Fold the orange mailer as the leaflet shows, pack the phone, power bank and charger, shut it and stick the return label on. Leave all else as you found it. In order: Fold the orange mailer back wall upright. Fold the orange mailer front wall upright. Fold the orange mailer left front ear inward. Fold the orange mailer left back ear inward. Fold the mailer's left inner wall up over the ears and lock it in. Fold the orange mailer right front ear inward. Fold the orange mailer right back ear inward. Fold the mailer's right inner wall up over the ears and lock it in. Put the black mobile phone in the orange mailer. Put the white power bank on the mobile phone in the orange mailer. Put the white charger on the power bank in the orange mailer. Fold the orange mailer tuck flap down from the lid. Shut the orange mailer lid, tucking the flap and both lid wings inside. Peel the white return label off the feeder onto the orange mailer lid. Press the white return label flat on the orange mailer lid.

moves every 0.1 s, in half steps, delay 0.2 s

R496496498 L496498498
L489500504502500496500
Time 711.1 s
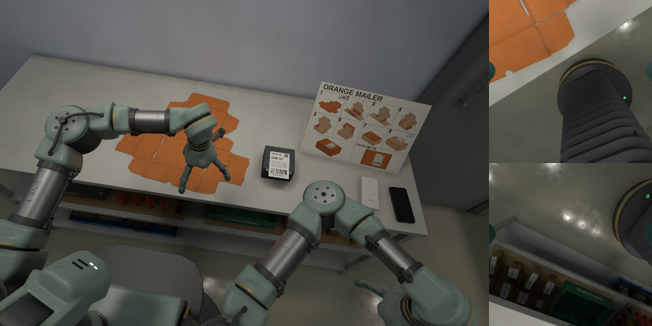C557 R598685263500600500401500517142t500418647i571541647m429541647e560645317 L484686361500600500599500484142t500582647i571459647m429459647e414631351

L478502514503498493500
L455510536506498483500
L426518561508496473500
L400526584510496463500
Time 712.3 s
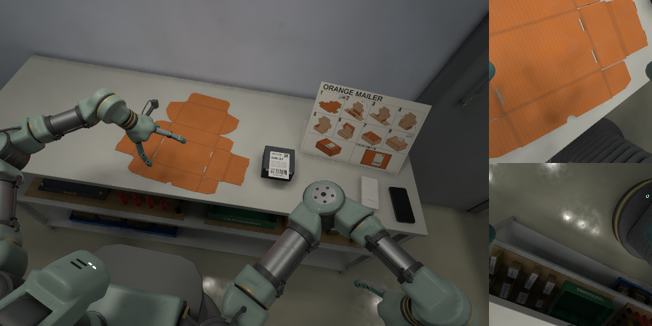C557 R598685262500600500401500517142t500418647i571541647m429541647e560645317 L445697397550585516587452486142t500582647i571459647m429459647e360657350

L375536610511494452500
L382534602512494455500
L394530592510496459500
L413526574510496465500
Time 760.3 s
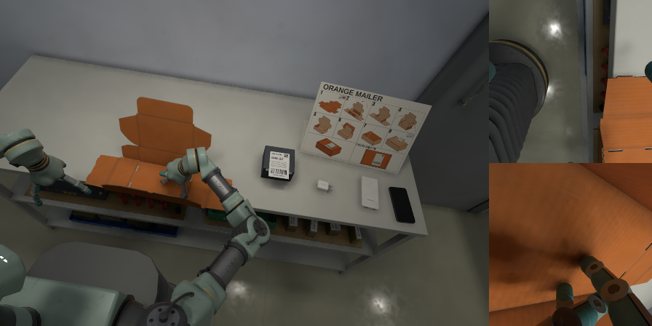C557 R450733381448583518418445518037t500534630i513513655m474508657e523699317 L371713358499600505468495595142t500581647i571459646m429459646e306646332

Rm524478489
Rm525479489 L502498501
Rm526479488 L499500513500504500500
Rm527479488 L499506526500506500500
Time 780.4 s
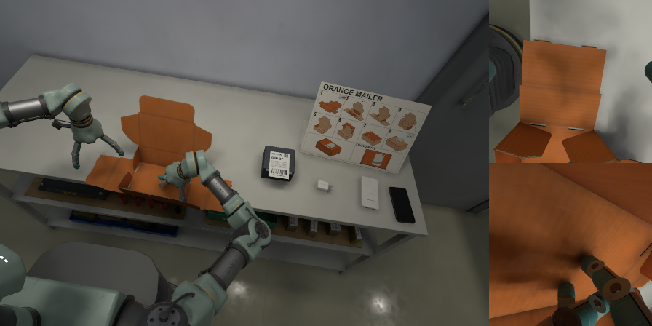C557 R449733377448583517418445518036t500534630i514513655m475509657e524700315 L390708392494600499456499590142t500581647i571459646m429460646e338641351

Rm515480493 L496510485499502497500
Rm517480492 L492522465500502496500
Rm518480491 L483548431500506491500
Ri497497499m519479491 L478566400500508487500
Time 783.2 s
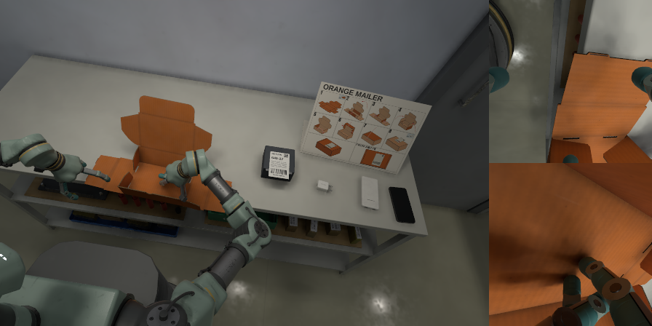C557 R449733378448583517419445519028t500534630i512512655m488509655e524700315 L383724371522596517449497586121t500569646i559466647m440466647e307658333

Rm521475485 L497492516510488492500i499501499m501501499
Rm520475485 L497496516510488492500t500502500i501500499m499500499
Ri498498500 L498502514510486492500t500499500
Ri499498500m519475486 L498512514510486492500t500495500i497502500m503501500
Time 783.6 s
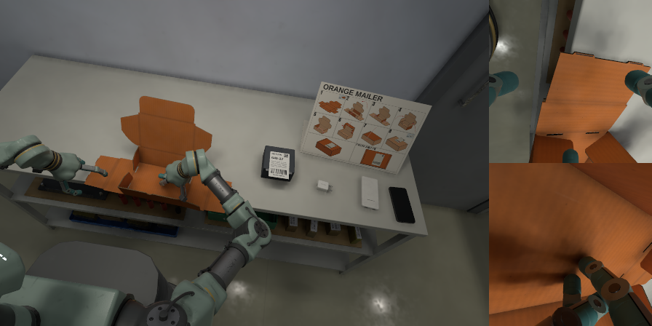C557 R449733378448583517419445519027t500534630i512511655m489508655e524700315 L382722374525594525443494582109t500564647i553469647m447469647e304660331

Rm518475486 L499536513509490491500t500495500i496502500m504502500
Ri500499500m517475487 L499560513507492494500t500488500i486508500m514508500
Ri501499500m516475487 L502566521t500499500i497501500m502501500
L505554531503498499500t500491499i489506499m511506499
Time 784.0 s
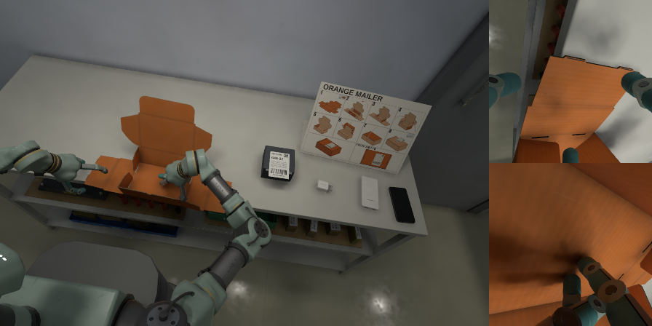C557 R449733378448583517419445519026t500534630i511511655m489508655e524700315 L382726377528591532436493577100t500559647i550472647m450471647e302663329

Ri502500500m515475488 L508530539t500504500i507496500m494496500
Rm514475488 L509512537i507496500
Rm513475488 L507490528
Rm513475489 L505474513m496498499e508484510
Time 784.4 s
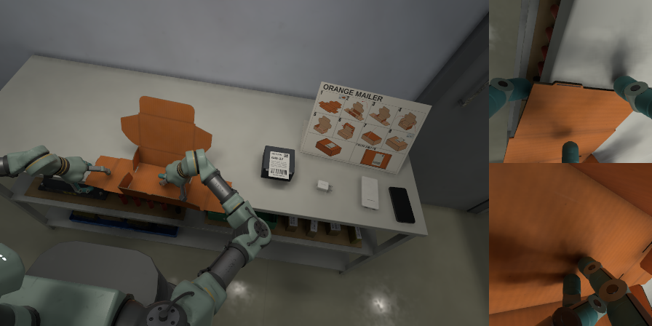C557 R449733378448583517419445519026t500534630i511511655m489508654e524700315 L383735382528590533435492576089t500555647i545474647m456474647e304669330

Rm512475489 L503458503e500476504
L502450501e500472504
Ri501500501m511475490 L509436509e509466513
Rm510475490 L518424517
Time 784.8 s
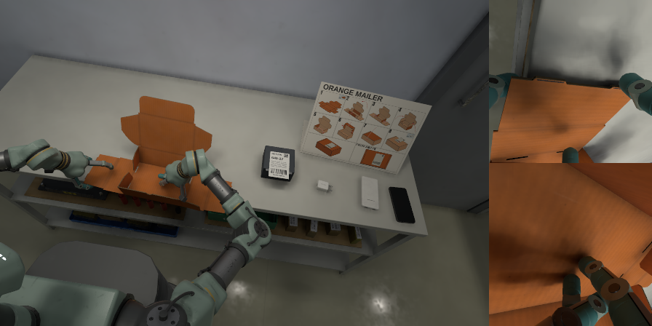C557 R449733378448583517419445519027t500534630i512511655m489508654e524700315 L383731385528590533435492576100t500558647i550471647m450471647e306667332

Ri501501501 L533412515
Rm509475490 L542408508
Ri502502500 L554410498i496503500
Rm508475491 L565416493
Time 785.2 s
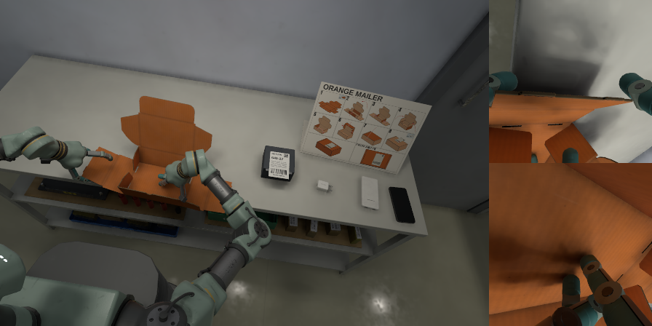C557 R449733378448583517419445519028t500534630i514512656m488508655e524700315 L386718387528590533435492576103t500558647i554468646m450471646e307661334

Ri502502500m509474491 L576426489i494505500
Ri501501500 L584438486i494504500
Ri503502501m508475491 L586452485i495503500
Ri503502501m507475491 L584464484
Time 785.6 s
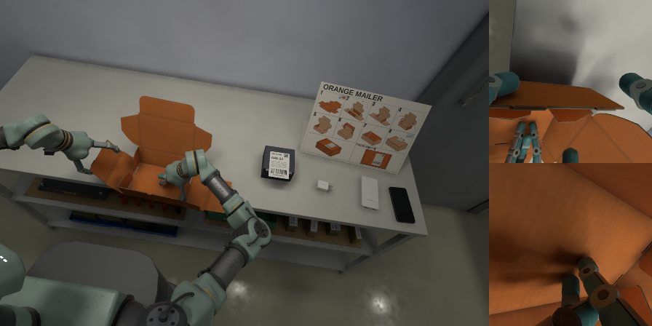C557 R449733377448583517419445519026t500534630i511511655m487508655e524700315 L397704386528590534435492576101t500558647i551471646m450471646e314654339

Ri504502501 L572476487i497501501
Ri503502501m506475492 L553486489i498500501
Ri503502500m505475492 L531492495i498499501
hold
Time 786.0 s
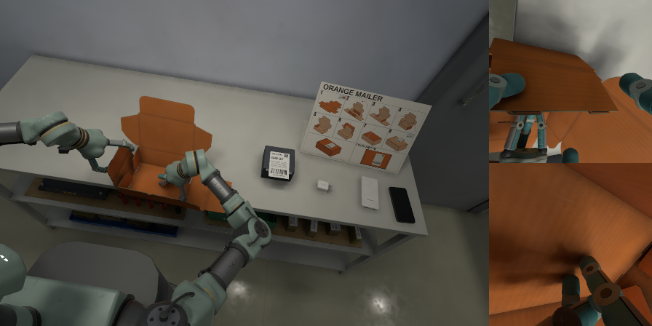C557 R449733377447583517419445519028t500534630i513512656m488508655e524700316 L411698383528590534435492576099t500558647i549473646m450471646e326649346

Ri500500499m505474492 Li499498500
Ri499499500m504474492 L498498499
L491484500i500498500
Rm504475492 L481468502t500499500m501500501
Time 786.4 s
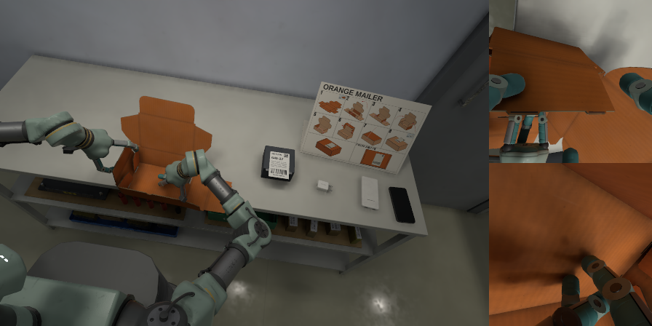C557 R449733377447583517419445519029t500534630i514513655m487508655e524700315 L414698383528590534435492576099t500558647i548473647m450471646e329648348

Rm503475492 L464448506497502501500m501500500e473466483
L447444511495504502500t500496500i497500500m504502500
Rm503475493 L423470513489512504500t500493500i492504500m508505500
Rm503474493 L404510517483520508500t500485499i482511498m518511499
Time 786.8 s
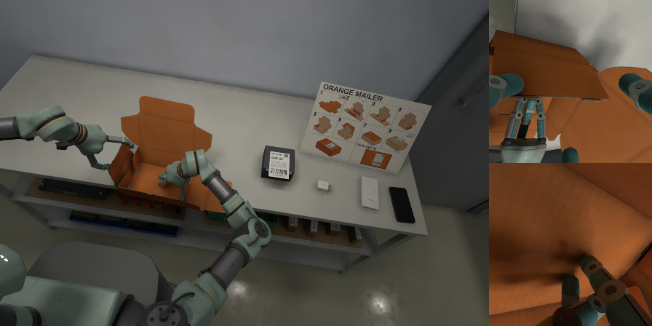C557 R449733377447583517419445519029t500534630i513512656m486508655e524700315 L410692383528590533436492576098t500558647i549472647m450471647e326646346

L379548524475532511500t500478497i473517494m527516495
Rm503474493 L363564529471538511500t500503500i500501500m501501500
L359568530470540508500t500503500i507496501m494497501
L369562526472538507500t500503501i508495502m492496502
